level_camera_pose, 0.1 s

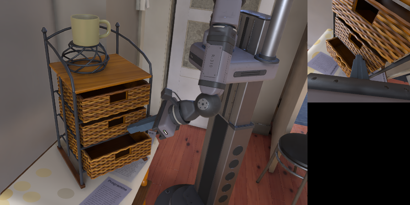R -33 480 677, -75 58 33, 25 -21 95, 0. Camera 664, 4 49 87, 100 -8 0
R492620419425558533525479595000

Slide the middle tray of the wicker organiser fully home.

R491620420425557533525479594000
